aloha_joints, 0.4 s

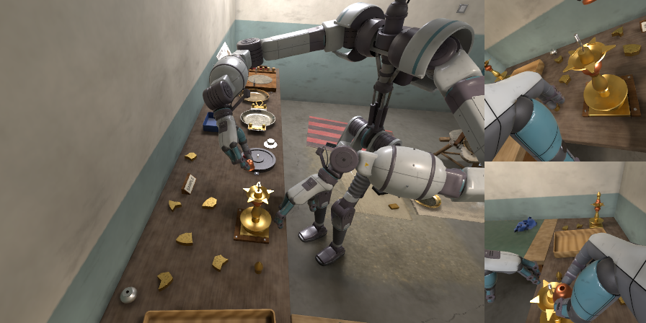R joints 88 25 -84 79 111 -48 3, 718 132 282, -43 38 -82, 66 75 0, 13, tips 21 34 153, 23 79 155, 9 56 79. L joints 43 63 -50 119 34 -65 54, 605 300 142, 0 0 -100, -100 0 0, 119, tips 22 14 152, 30 -130 154, 6 -130 154. Torso joints 550. Base. Camera 1062 763 839, -36 -70 -61, -90 43 4
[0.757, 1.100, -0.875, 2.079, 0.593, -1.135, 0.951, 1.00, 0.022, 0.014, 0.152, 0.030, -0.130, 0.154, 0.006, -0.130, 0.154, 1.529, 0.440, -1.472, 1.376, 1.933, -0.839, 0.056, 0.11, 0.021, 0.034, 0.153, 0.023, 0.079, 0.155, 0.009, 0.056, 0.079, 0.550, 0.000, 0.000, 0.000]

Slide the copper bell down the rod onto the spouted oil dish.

[0.757, 1.101, -0.875, 2.080, 0.593, -1.134, 0.951, 1.00, 0.022, 0.014, 0.152, 0.030, -0.130, 0.154, 0.006, -0.130, 0.154, 1.513, 0.337, -1.477, 1.311, 1.936, -0.846, 0.009, 0.00, 0.025, 0.054, 0.148, 0.027, 0.059, 0.148, 0.009, 0.056, 0.079, 0.550, 0.000, 0.000, 0.000]
